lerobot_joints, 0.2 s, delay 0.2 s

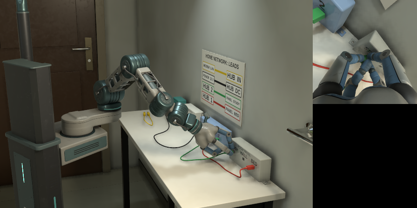R joints 14 87 48 87 -43 9 42, 334 -611 52, 58 -52 -63, -59 -80 13, 11, tips 0 -15 157, 22 0 157, 0 15 160, 12 0 137. Torso joints 539. Base. Camera -942 -1349 666, 72 63 -28, 66 -75 0
{"j1.pos": 14.5, "j2.pos": 87.1, "j3.pos": 47.8, "j4.pos": 87.4, "j5.pos": -42.7, "j6.pos": 9.3, "j7.pos": 42.5, "grip.pos": 7, "thumb_x.pos": 0.0, "thumb_y.pos": -15.1, "thumb_z.pos": 157.0, "index_x.pos": 21.9, "index_y.pos": 0.0, "index_z.pos": 157.3, "middle_x.pos": 0.0, "middle_y.pos": 14.6, "middle_z.pos": 160.3, "ring_x.pos": 11.7, "ring_y.pos": 0.0, "ring_z.pos": 137.2, "t1.pos": 539.3, "forward.pos": 0.0, "left.pos": 0.0, "turn_left.pos": 0.0}

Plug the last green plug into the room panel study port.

{"j1.pos": 14.5, "j2.pos": 87.1, "j3.pos": 47.8, "j4.pos": 87.3, "j5.pos": -42.7, "j6.pos": 9.4, "j7.pos": 42.5, "grip.pos": 16, "thumb_x.pos": 0.0, "thumb_y.pos": -23.4, "thumb_z.pos": 157.9, "index_x.pos": 22.2, "index_y.pos": 0.0, "index_z.pos": 157.4, "middle_x.pos": 0.0, "middle_y.pos": 19.2, "middle_z.pos": 160.2, "ring_x.pos": 11.3, "ring_y.pos": 0.0, "ring_z.pos": 136.9, "t1.pos": 539.3, "forward.pos": -0.1, "left.pos": 0.0, "turn_left.pos": 0.0}
